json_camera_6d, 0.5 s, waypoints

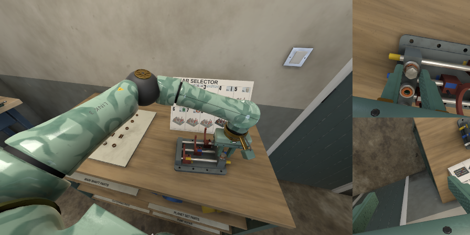R 509 -106 187, 0 75 66, -93 -24 27, 110. L 192 145 476, 0 75 66, -99 -10 11, 27. Base. Camera 525, 0 -75 -66
{"right": {"position": [0.509, -0.106, 0.187], "rotation": [-0.362, 0.615, -0.700, -0.932, -0.240, 0.271], "gripper": 0.110}, "left": {"position": [0.192, 0.145, 0.476], "rotation": [-0.147, 0.656, -0.740, -0.989, -0.098, 0.110], "gripper": 0.027}, "base": [0.000, 0.000, 0.000]}

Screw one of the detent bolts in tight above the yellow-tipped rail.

{"right": {"position": [0.508, -0.106, 0.187], "rotation": [-0.362, 0.617, -0.698, -0.932, -0.240, 0.271], "gripper": 0.110}, "left": {"position": [0.192, 0.146, 0.477], "rotation": [-0.105, 0.658, -0.745, -0.995, -0.070, 0.077], "gripper": 0.000}, "base": [0.000, -0.001, 0.001]}
